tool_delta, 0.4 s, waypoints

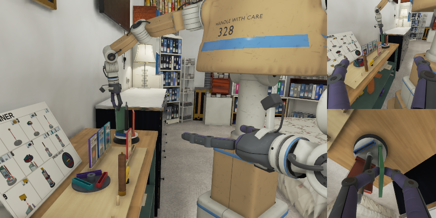R -254 238 1268, 10 99 14, -66 -4 75, 1, tips 0 -9 145, 0 8 146. L 119 132 459, -42 7 90, 91 -1 42, 126, tips 0 75 146, 0 -74 147. Base. Camera 1223, 1 18 98, 100 -3 0

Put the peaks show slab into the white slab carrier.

R503500508500500500499t500527484i500457465 L500500500500500500500 B500500500
